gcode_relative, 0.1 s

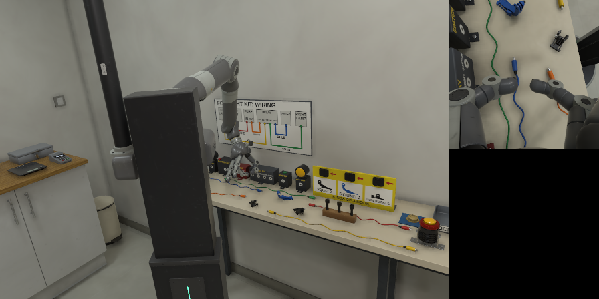R 515 -221 87, -47 -32 -83, -68 72 11, 17, tips 0 -22 158, 30 124 157, 0 19 160, -30 124 157. Base. Camera -985 -242 733, 95 9 -31, 6 -99 -10

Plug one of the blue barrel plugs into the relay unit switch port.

G91 G1 X-1.5 Y-2.4 Z-4.1 A0.0 B0.0 C0.0 S17.3
